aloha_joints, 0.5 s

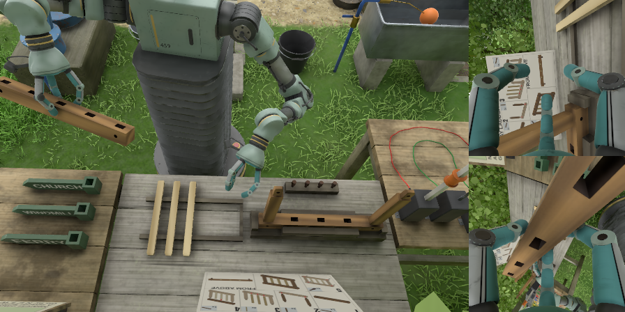R joints 120 56 -88 124 127 -98 -71, 462 -208 1170, 46 20 -87, -89 19 -42, 44, tips 0 -36 147, 23 14 145, -22 14 145. L joints 1 40 -1 130 58 -69 68, 502 274 921, 82 -31 -47, -57 -47 -68, 53, tips 0 34 146, 30 -17 147, -30 -17 147. Torso joints 366. Base. Camera 930 322 1849, -51 -7 -86, -18 98 3
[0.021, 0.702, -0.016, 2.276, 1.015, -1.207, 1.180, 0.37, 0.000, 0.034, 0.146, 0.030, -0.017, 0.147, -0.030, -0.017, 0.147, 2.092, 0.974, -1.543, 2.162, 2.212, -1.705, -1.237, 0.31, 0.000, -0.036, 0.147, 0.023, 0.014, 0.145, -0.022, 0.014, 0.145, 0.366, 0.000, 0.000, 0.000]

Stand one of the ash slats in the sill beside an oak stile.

[0.596, 0.767, -0.555, 2.026, 1.363, -1.589, 0.732, 0.37, 0.000, 0.035, 0.147, 0.029, -0.017, 0.147, -0.029, -0.017, 0.147, 2.095, 0.976, -1.542, 2.166, 2.213, -1.706, -1.235, 0.20, 0.000, -0.019, 0.141, 0.021, 0.002, 0.142, -0.021, 0.002, 0.142, 0.366, 0.000, 0.000, 0.000]
